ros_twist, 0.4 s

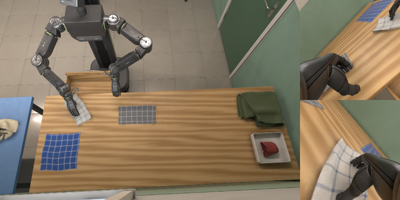R 642 -121 791, 2 0 -100, 96 28 2, 81, tips 12 -6 103, 18 89 104, 4 90 105, -10 90 102, -23 87 86. L 546 195 872, 0 0 -100, -100 5 0, 44, tips 13 -11 104, 18 -68 105, 3 -67 105, -10 -68 102, -23 -69 92. Base. Camera 1181 428 2217, -38 2 -92, 5 100 0

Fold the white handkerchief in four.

right_twist: {linear: {x: -0.023, y: -0.004, z: -0.001}, angular: {x: -0.01, y: 0.00, z: -0.37}}
right_gripper: {position: 0.081}
right_thumb: {thumb_x: 0.003, thumb_y: 0.001, thumb_z: -0.001}
right_index: {index_x: 0.000, index_y: 0.000, index_z: 0.000}
right_middle: {middle_x: -0.001, middle_y: -0.002, middle_z: -0.002}
right_ring: {ring_x: 0.000, ring_y: 0.000, ring_z: 0.000}
right_little: {little_x: 0.000, little_y: 0.000, little_z: 0.000}
left_twist: {linear: {x: 0.000, y: 0.000, z: 0.000}, angular: {x: 0.00, y: 0.00, z: 0.00}}
left_gripper: {position: 0.044}
left_thumb: {thumb_x: 0.000, thumb_y: 0.000, thumb_z: 0.000}
left_index: {index_x: 0.000, index_y: 0.000, index_z: 0.000}
left_middle: {middle_x: 0.000, middle_y: 0.000, middle_z: 0.000}
left_ring: {ring_x: 0.000, ring_y: 0.000, ring_z: 0.000}
left_little: {little_x: 0.000, little_y: 0.000, little_z: 0.000}
cmd_vel: {linear: {x: 0.000, y: 0.000}, angular: {z: 0.000}}
